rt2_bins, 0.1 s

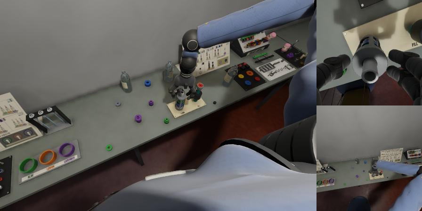R 590 -360 150, -1 1 -100, -32 -95 0, 63, tips 0 -43 177, 15 41 178, -15 42 178. Base. Head -21 57. Camera 122 -34 891, 51 -19 -84, -36 -93 0

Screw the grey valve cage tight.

0 128 129 128 128 128 165 149 128 128 128 128 128 128 128 128 128 128 128 128 128 128
